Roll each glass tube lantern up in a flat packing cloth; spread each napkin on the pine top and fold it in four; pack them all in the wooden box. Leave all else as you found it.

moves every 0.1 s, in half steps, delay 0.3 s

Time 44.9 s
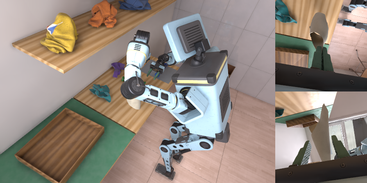C544 R547735535451531419586500449052e645731608 L519679487499600500586501448002e509656417

hold
hold
hold
hold
hold
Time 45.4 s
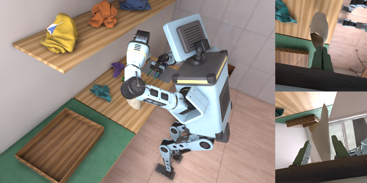C544 R547735535451531419586500449052e645731608 L519679487499600500586501448002e509656417

hold
hold
hold
hold
hold
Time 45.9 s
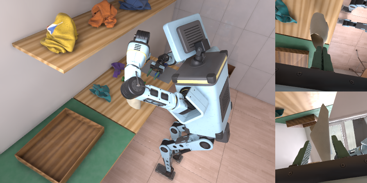C544 R547735535451531419586500449052e645731608 L519679487499600500586501448002e509656417

hold
hold
hold
hold
hold
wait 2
